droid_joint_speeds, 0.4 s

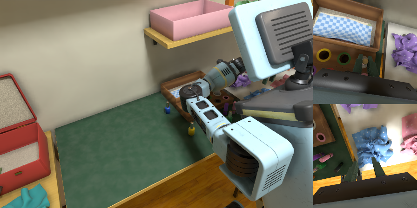R joints 145 63 -97 124 -75 94 -118, 417 -281 154, 1 1 -100, -1 -100 -1, 40. L joints 117 -2 -82 84 49 -93 82, 583 -95 101, 58 -1 -82, 0 -100 1, 15. Torso joints 321. Base. Camera -148 611 762, 72 -31 -63, -44 -89 -7

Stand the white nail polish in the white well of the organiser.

[0.00, 0.00, 0.00, 0.00, 0.00, 0.00, 0.00, 0.64, -0.03, 0.00, -0.02, 0.00, -0.03, 0.02, 0.01, 0.93, 0.000, 0.000, 0.000, 0.000]
